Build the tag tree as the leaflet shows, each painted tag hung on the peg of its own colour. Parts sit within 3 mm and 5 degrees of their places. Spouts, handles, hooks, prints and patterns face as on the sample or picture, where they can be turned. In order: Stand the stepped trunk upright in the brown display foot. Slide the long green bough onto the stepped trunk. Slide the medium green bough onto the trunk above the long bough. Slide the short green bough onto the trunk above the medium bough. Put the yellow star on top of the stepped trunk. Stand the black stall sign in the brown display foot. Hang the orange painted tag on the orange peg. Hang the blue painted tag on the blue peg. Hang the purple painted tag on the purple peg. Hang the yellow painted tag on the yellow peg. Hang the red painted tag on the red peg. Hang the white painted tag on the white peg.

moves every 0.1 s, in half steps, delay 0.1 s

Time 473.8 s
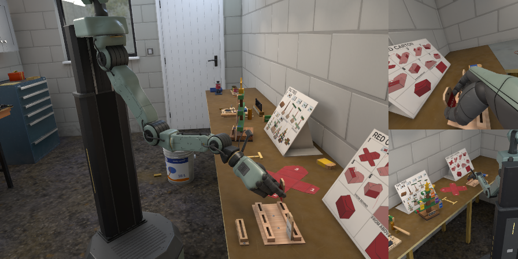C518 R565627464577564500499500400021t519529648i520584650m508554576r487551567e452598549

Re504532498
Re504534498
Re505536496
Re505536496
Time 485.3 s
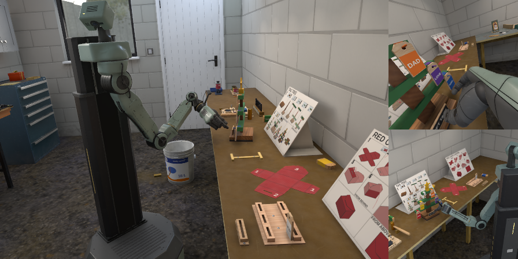C518 R537624642577563502498506400028t519524649i520588650m507552590r487548580e438635621

R487508393499498502500
R490508393499498502500
R493508392498498503500
R496506392498498503500
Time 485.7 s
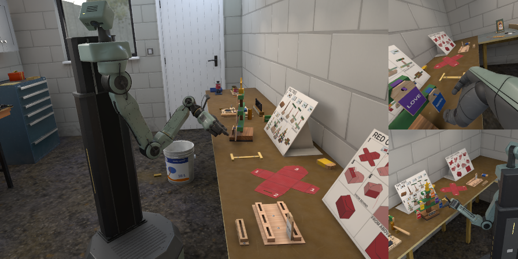C518 R535626618576565505501506400028t519524649i520588650m507552590r487548580e430641607

R497506393499498502500
R498506391499498502500
R500506392498498503500
R500506392498500503500
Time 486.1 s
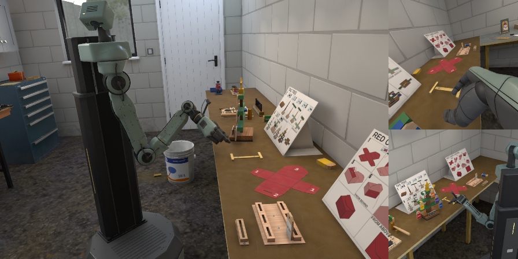C518 R534628594574566507504505400028t519524649i520588650m507552590r487548580e424644596

R503506392498500503500
R503506392498500503500
R504504393498500503500
R506504391498500503500
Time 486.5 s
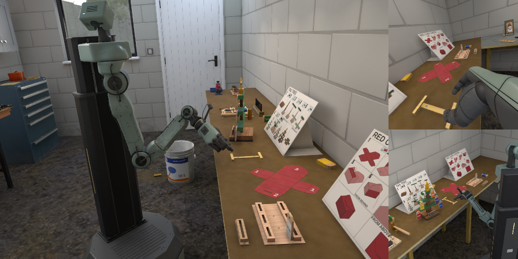C518 R534629570572569507505505400028t519524649i520588650m507552590r487548580e421645590

R508504391498500503500
R508502391498500503500
R508502391
R510502392498502503500
